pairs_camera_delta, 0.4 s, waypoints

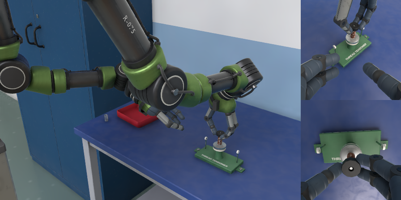R 231 109 1126, 3 90 44, 75 27 -61, 18, tips 0 -19 144, 12 16 146, -12 15 146. L 93 74 1116, 81 54 25, -1 44 -90, 34, tips 0 26 146, 12 -25 146, -12 -25 146. Base. Camera 708, -3 -90 -44

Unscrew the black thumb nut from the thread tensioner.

R: position x=-1 y=-3 z=-1 rotation rx=-0.6 ry=-20.5 rz=-9.4 grip=-15 thumb thumb_x=+0 thumb_y=+7 thumb_z=-2 index index_x=+0 index_y=-6 index_z=-2 middle middle_x=+0 middle_y=-4 middle_z=-1 | L: position x=+0 y=+0 z=+0 grip=+1 thumb thumb_x=+0 thumb_y=-1 thumb_z=-1 index index_x=+0 index_y=+0 index_z=+0 middle middle_x=+0 middle_y=+0 middle_z=+0 | base forward=+0 left=+0 turn_left=+0.0
